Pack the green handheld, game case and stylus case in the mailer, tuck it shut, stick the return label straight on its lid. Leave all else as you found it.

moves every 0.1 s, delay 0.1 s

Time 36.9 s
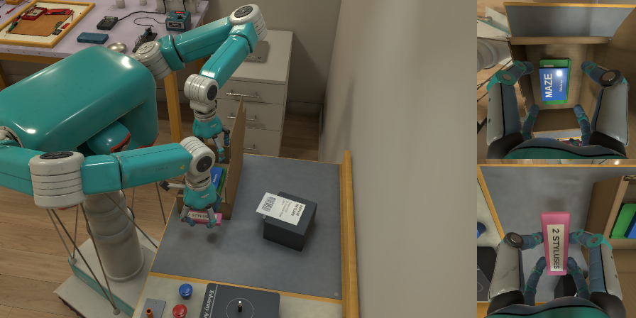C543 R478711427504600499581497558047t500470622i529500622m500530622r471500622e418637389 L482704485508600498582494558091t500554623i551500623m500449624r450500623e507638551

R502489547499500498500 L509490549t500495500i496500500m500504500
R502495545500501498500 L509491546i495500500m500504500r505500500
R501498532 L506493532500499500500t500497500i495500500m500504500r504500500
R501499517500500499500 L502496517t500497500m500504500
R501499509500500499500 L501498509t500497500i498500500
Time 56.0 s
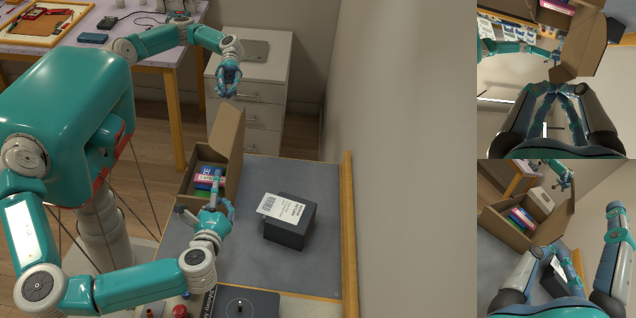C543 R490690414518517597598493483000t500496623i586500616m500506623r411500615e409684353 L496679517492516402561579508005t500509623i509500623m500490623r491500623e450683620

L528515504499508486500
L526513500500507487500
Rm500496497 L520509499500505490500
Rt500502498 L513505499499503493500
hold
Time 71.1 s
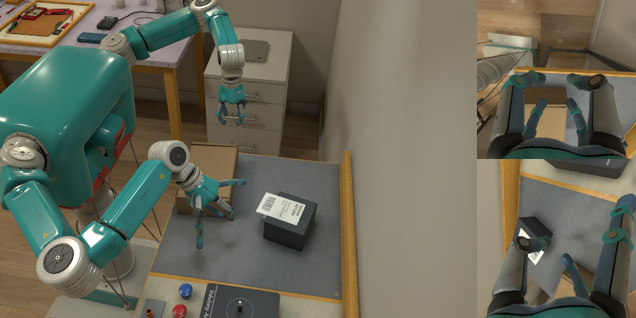C543 R494698409557581484435556552023t500481623i594500610m500518622r404500609e423670361 L497701516500600500578500562045t500529623i529500623m500471623r470500623e475648585

R506500493482494496500t500497501r499500499 Lt500499500i498500500m500501500r502500500
R503499496489496497500 Lt500497500i495500499m500505499r505500499
R501498499494497499500 Lt500500501i502500501m500498501r498500501
Ri503500497r498500498
Rm500501500 Lm500498501
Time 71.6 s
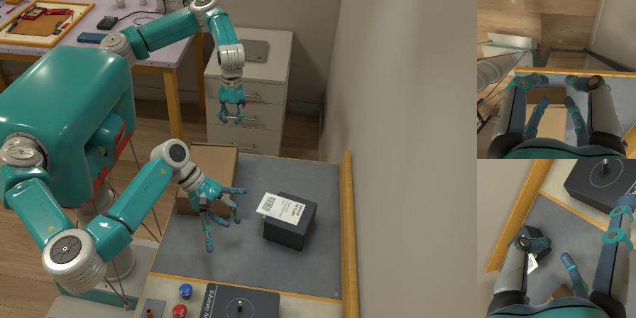C543 R496698406563572471434569530026t500480623i594500610m500519623r406500610e424669362 L496701516500600500578500562038t500526623i526500623m500474623r474500623e475648585

R499499500 Lt500501500
hold
R501499503i502500498
R504501509
R509502518
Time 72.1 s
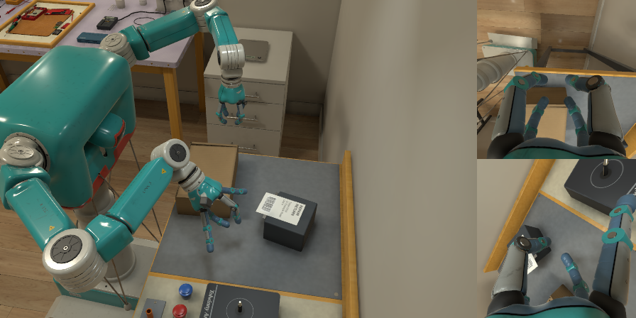C543 R497698407563572471434569530026t500480623i594500610m500520623r406500610e425669363 L496701516500600500578500562040t500527623i527500623m500473623r473500623e475648585

R514504530i503500497
R518505539
R521506543500500499500i502500498
R521506543
R520506540
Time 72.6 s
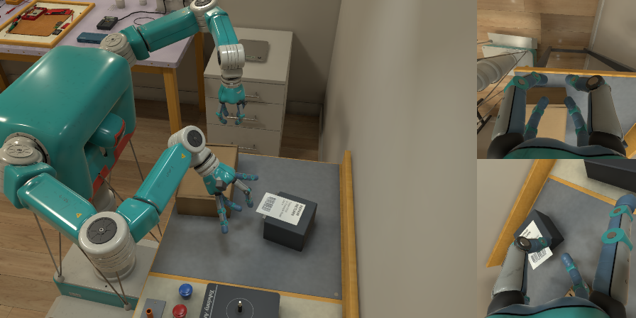C543 R506702426563572471435569530026t500480623i594500611m500520623r406500610e440672381 L497701516500600500578500562040t500527623i527500623m500473623r473500623e475648585

R516504533
R510502523
R505501513i502500498
R502500505
hold
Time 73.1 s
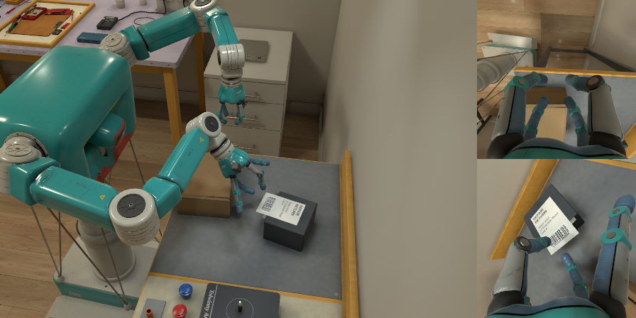C543 R513704439563572471435569530026t500480623i593500611m500520623r406500610e446673391 L496701516500600500578500562040t500527623i527500623m500473623r473500623e475648585

Ri502500498
hold
R500501500
R502509498i502500498
R504516497500501500500i504500496
R505518496
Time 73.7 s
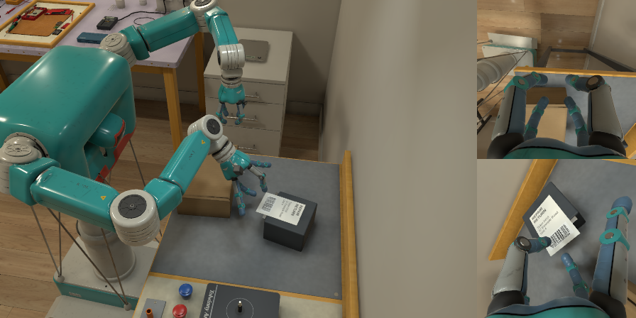C543 R515710438563572471435569531026t500480623i592500613m500520623r405500610e446675391 L497701516500600500578500562040t500527623i527500623m500473623r473500623e475648585

R504516497
R503512498
R504508498
R506504496
R506500497
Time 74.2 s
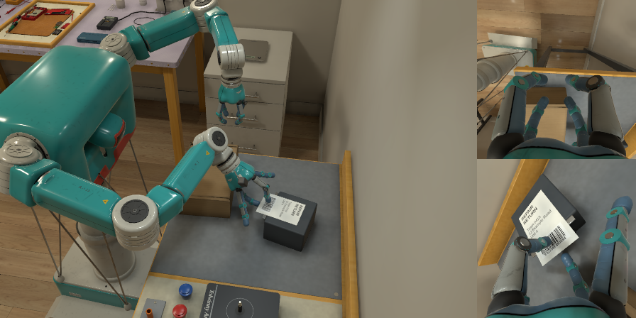C543 R517715437563572471435569531026t500480623i592500612m500520623r405500610e445678391 L497701516500600500578500562040t500527623i527500623m500473623r473500623e475648585

R503498498
hold
hold
Rt500505500m500494500r498500498
hold
hold
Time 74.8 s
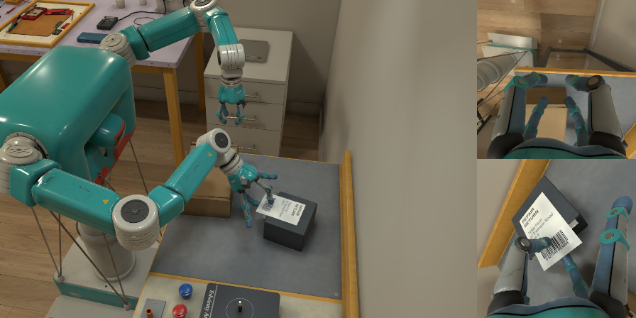C543 R518715436563572470435569531020t500483623i592500612m500517624r406500610e446678392 L497701516500600500578500562040t500527623i527500623m500473623r473500623e475648585

Rt500505500m500494499
Rt500505500m500494499r498500498
Rt500505500m500494500
Rt500505500m500495500
Rt500505500m500495500
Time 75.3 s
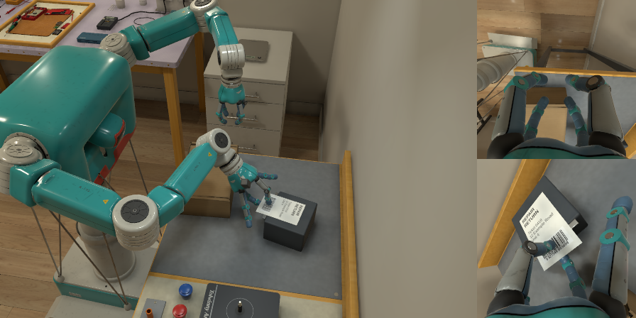C543 R518715436563572470435569531006t500490623i592500612m500509623r406500611e446678392 L497701516500600500578500562040t500527623i527500623m500473623r473500623e475648585

Rt500505500m500494500
Rt500501499m500497498
Rt500505497i503500497m500491495r499500499
Rt500508494i501500500m500487491r502500501
Rt500510494i497500502m500487492r504500503
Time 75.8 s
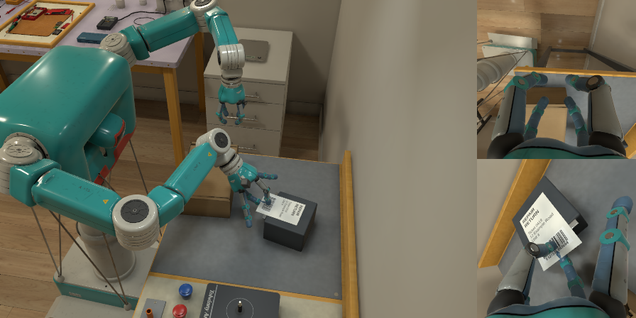C543 R519715436563572470435570531000t500492623i592500612m500505622r409500613e446678392 L497701516500600500578500562040t500527623i527500623m500473623r473500623e475648585

R499498500t500510494i496500503r505500504
R499497500i495500504r504500503
R499496500i494500504
R499496500r502500501
R499496500
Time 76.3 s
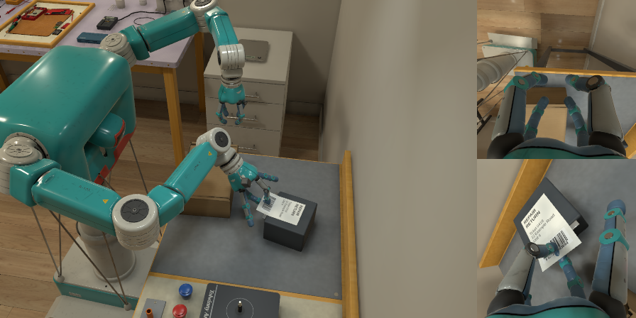C543 R519714436563572470435570531000t500493622i585500617m500504622r414500617e446678391 L497701516500600500578500562040t500527623i527500623m500473623r473500623e475648585

R500495500i496500502r502500501
R500495500i495500503r504500502
R500496500
Ri496500502r504500502
Ri498500501m500491494r504500502
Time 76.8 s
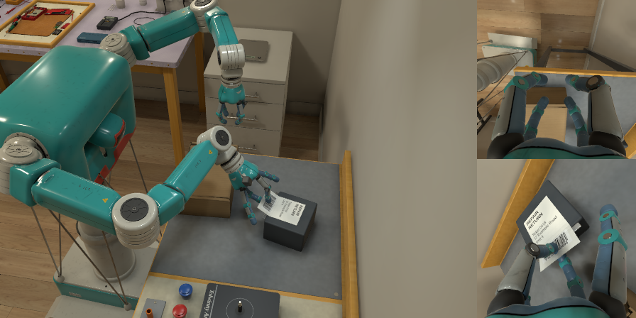C543 R519713436563572470435570531000t500493622i579500620m500504621r419500619e446677392 L497701516500600500578500562040t500527623i527500623m500473623r473500623e475648585

Rm500491495r504500502
Ri498500500r504500502
R499496500
R502491499
R504487498i499500501r502500501
R504485498
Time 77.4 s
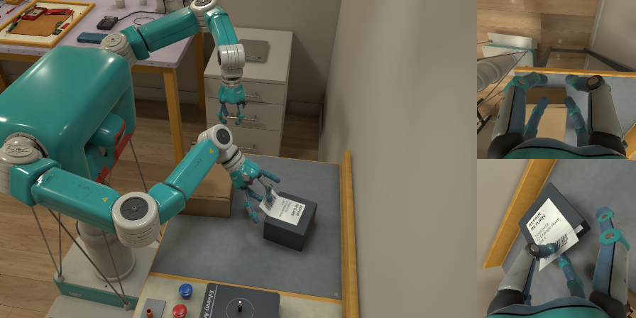C543 R520709435563572471435569531000t500494622i576500621m500503621r424500622e446675392 L496701516500600500578500562040t500527623i527500623m500473623r473500623e475648585

R505482497
R506476497
R503470498
R498464502
R489466508500499500500
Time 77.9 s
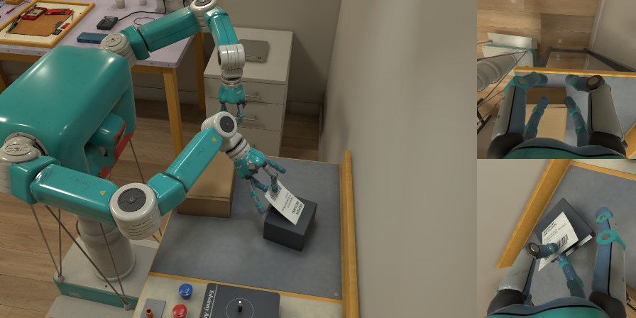C543 R522694435563572471435569531000t500494622i576500622m500503622r424500622e447668393 L496701516500600500578500562040t500527623i527500623m500473623r473500623e475648585

R476478518500495500500
R465489525500492499500
R461495529499492499500
R460498530499492500500
R460499531500491500500e502497505
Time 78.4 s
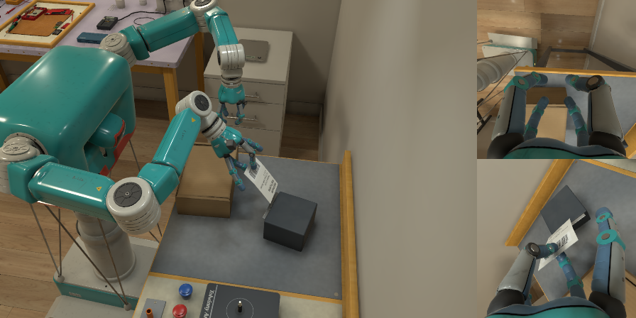C543 R503690450567571480432570520000t500494622i576500622m500503622r424500622e447665393 L497701516500600500578500562040t500527623i527500623m500473623r473500623e475648585

R460499531500491500500e501482505
R460500531500491500500e502475511
R462499529500492500500e501473513
R466500525500493501500e502480515
R473498521500494500500e501481513
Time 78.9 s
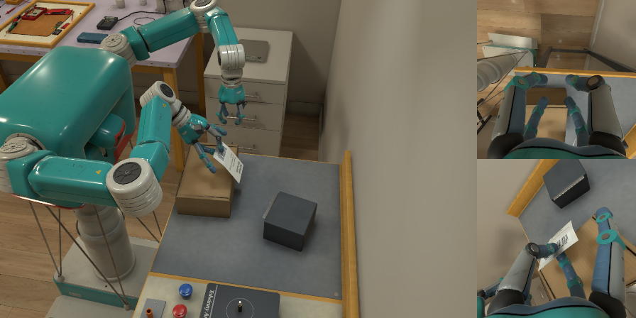C543 R485690465570571490430571511000t500494622i576500622m500503622r424500622e447653398 L497701516500600500578500562040t500527623i527500623m500473623r473500623e475647585

R481501514e500485510
R491499507500498501500e499489505
R496498503e499494502
hold
R499499500
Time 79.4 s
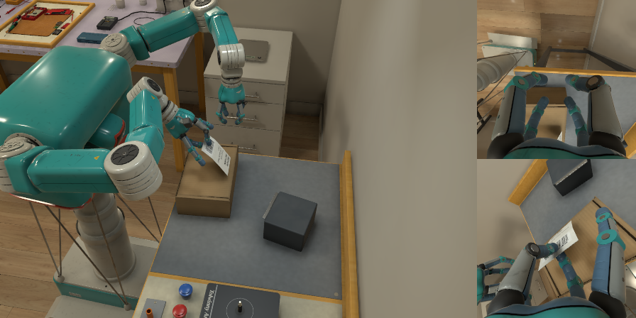C543 R479690469570571493429570508000t500494622i576500622m500503622r424500622e447649401 L496701516500600500578500562040t500527623i527500623m500473623r473500623e475648585

hold
hold
R498505500 L498499492
R497512500 L497501483
R494515500 L496502470500500499500
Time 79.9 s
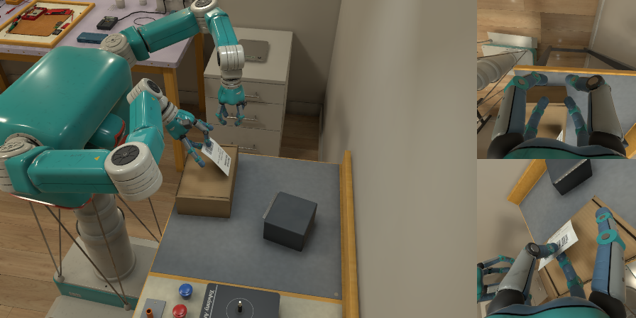C543 R479693469570571493429570508000t500494622i576500622m500503622r424500622e448650401 L496702513500600500578500562040t500527623i527500623m500473623r473500623e476648582

R491514501500500501500 L495502461
R488514502500500502500 L494503454500500498500
R486517502500500503500 L494504451
R487519501500500504500 L494504450500500499500
R488520501501500504500 L494504451500500498500
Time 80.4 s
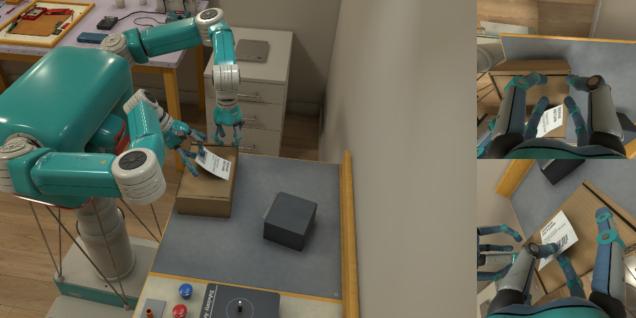C543 R473703470567574493426567508000t500494622i576500622m500503622r424500622e449655403 L494704487502600500578499562040t500527623i527500623m500473623r473500623e481650559

R491519501501500503500 L493504454
R495515501500500502500 L492506462499500499500
R498508501500500502500 L489510478499500499500
L486514492
Rt500509495m500492496 L489513499
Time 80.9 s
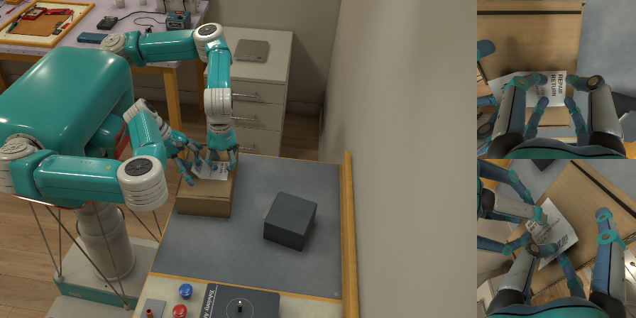C543 R470710470564577493424564508000t500494622i576500622m500503622r424500622e450660403 L489710471503600500578497562040t500527623i527500623m500473623r473500623e480653543

L495510501
L497511502m500498501
Rm500491494 L498514502
R499499500 L498514502m500496502
hold
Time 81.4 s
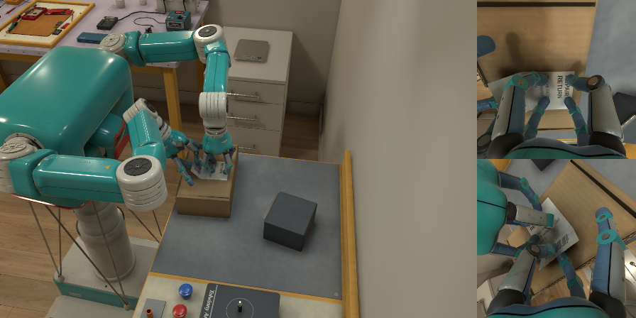C543 R470710470564577493424564508000t500495622i576500622m500504622r424500622e450660403 L488711470504600498578498563038t500527623i526500622m500476621r473500623e480653543

Li501500502m500495503
hold
Rt500506497m500492496 Lm500494503
Rt500502499m500497499 Li501500503m500494504
Rt500499500m500501500 Lm500493504
R500498500t500498500m500502500
Rt500497500m500504500 Li502500503m500492504
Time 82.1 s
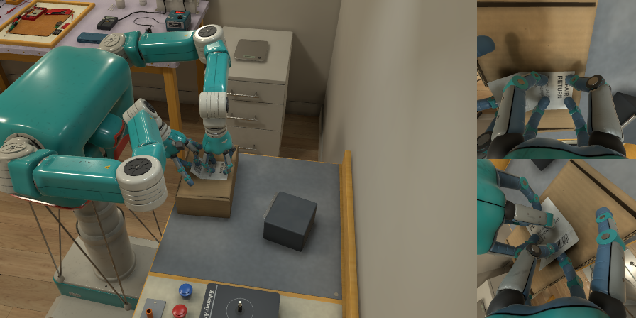C543 R470710470564577493424564508000t500494622i576500622m500506623r424500622e450660403 L488711470503600499578498563038t500527623i526500622m500476622r473500623e480653543

Rt500495500m500504500 Lm500491504
Rt500494501i510500494m500508500r490500495 Lr501500500
Rt500495501i514500491m500508500r486500492 Lm500490505
Rt500496501i515500490m500508500r485500491 Li503500503
Ri513500491m500505499r489500492 Lm500489505
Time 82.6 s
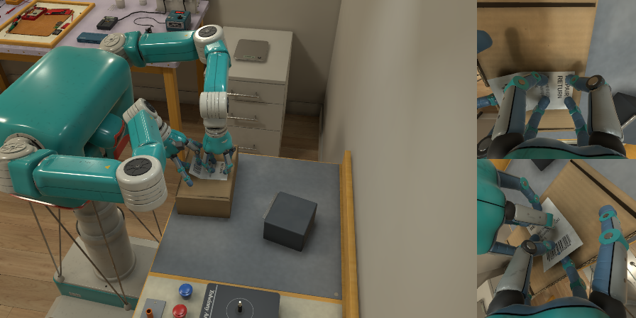C543 R470710470564577493424564508014t500487623i584500617m500514623r415500617e450660403 L488711470503600499578498563038t500527623i526500623m500476622r473500623e480653543

Ri509500494 Lm500488505
R495497500i506500496r496500496
R492496501r497500497 Li504500503m500487505
R489496501m500500499 Lm500486505r499500500
R486495502r494500495e500491506
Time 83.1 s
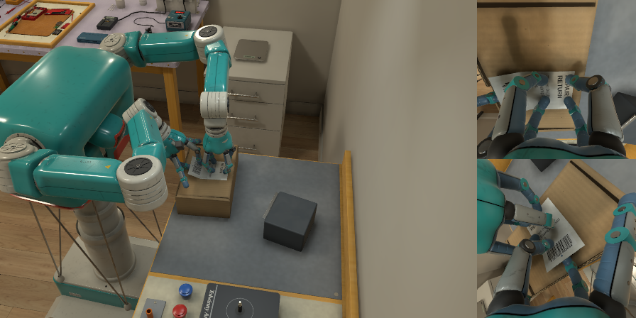C543 R470710470564576493424564509019t500486623i596500609m500517623r409500613e450660403 L488711470502600498578499562038t500527623i526500623m500476623r474500623e480653543

R486495502m500499499e500488505 Lm500486504
R488495502m500499499e500489505 Lm500486504
R490496501500499501500m500498498r498500498e500493503
R492496501m500498498 Li504500502
Li504500501
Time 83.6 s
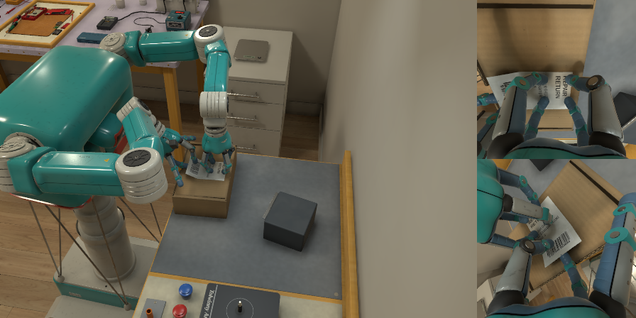C543 R466709470565576493424565508017t500486623i596500609m500516624r404500609e450656405 L487710470502600498578500562040t500527623i526500624m500474623r473500623e480653543

Rm500498497 Lm500486503
R497497501m500499499 Li505500501
R498499500m500500501e499495504 L502515502
R495499500e499491505 L503514502m500486504
R494498500e499490504 L504513501
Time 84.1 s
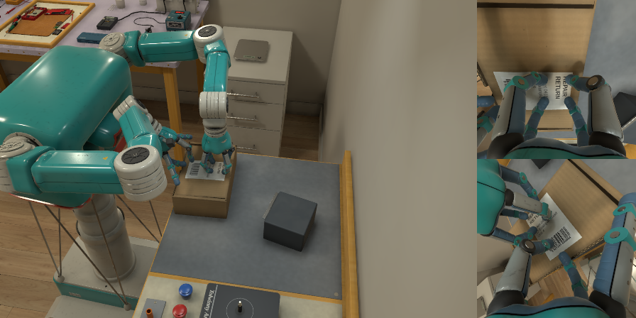C543 R463708471564577493424564508016t500486623i596500609m500515623r404500608e450653406 L487711470502600498578499562040t500527623i527500623m500473622r473500623e480654543

R494498500e499491504 L504513501m500486505
Re499494503
hold
hold
Lm500485505
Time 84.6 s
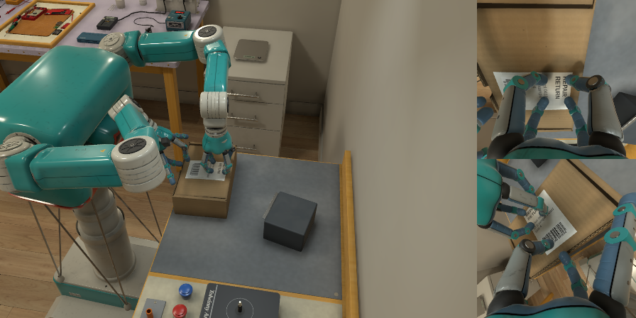C543 R461707471564577493424564508016t500486623i596500609m500514623r404500608e449650407 L487711470502600498578499562040t500527623i527500623m500473622r473500623e480653543

hold
hold
R502500500 Li505500503
R503501499
R503501499 Lm500485506
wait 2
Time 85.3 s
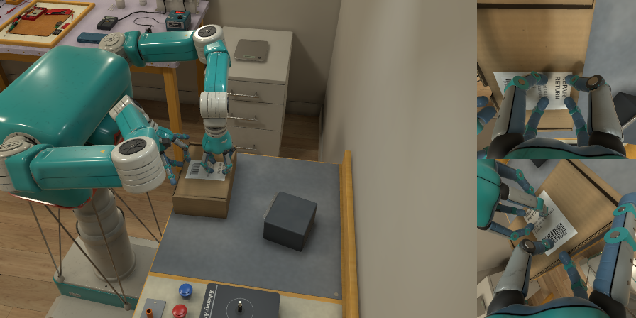C543 R462708471564577493424564508016t500486623i596500609m500514623r404500608e449650407 L487710470502600498578500562040t500527623i527500624m500473623r473500623e480653543

hold
R499491493500500503500 L502509501502500498500
R498483484501500505500 L500505500502501498500i505500501
R499481471501497507500 L496505500m500485504
R501482460500494508500t500497500m500503500 L493506500i499500499m500486503
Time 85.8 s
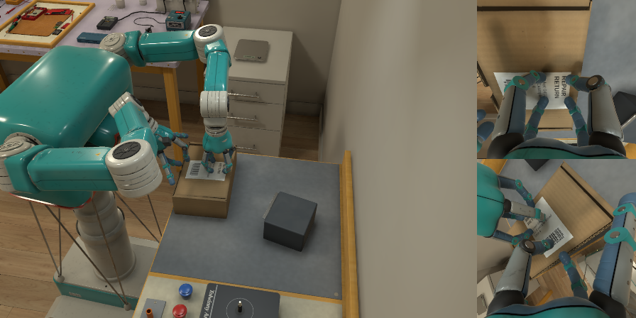C543 R461702464559581495419559507016t500486623i596500609m500514623r404500608e445647397 L487710470503600499579499561040t500527623i531500625m500473625r473500623e480653543

R503484453500492508500 L489506501i497500498
R505487450500490507500t500496500m500504500 L484506503i496500499
R506487449500490507500t500496500m500504500 L481506504501501500500i497500499m500483503
R506487449500490507500m500504500 L480506504m500483502
R506488452500490506500t500496500m500505500 L481505505
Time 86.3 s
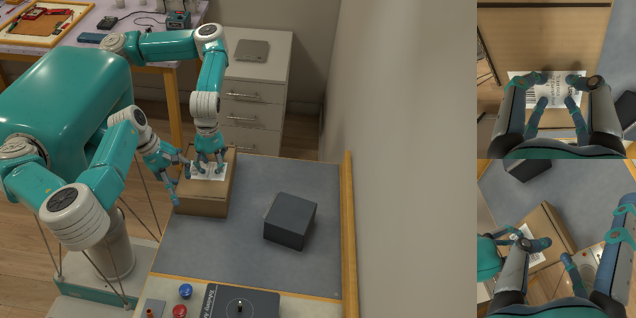C543 R464695436546588505412547492025t500480623i596500609m500519623r404500608e422646364 L480710471503600498579498561043t500527623i527500623m500470625r473500623e480652544

R505489458500492506500t500497500 L481505504m500488501
R504492470499494504500t500495500m500505500 L483505504m500490501
R502495483499496502500m500504500 L485505504m500492501
R501497493 L491504503
R500498498 Lm500493502
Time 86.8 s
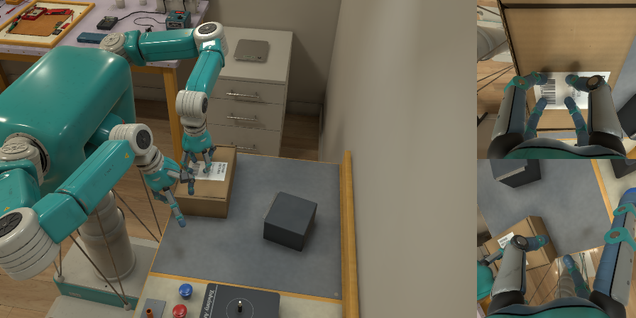C543 R466692422540591508410541483037t500475623i596500609m500525623r404500608e408646355 L473711472504600498579498561045t500527623i527500623m500469624r473500623e480651544

L498503502m500494502
R499499500500500500500 Lm500495502
Lm500496502
L498502502
L499493502m500497502
L500482504t500502500i503500500m500495502r498500500
L502474515m500500499
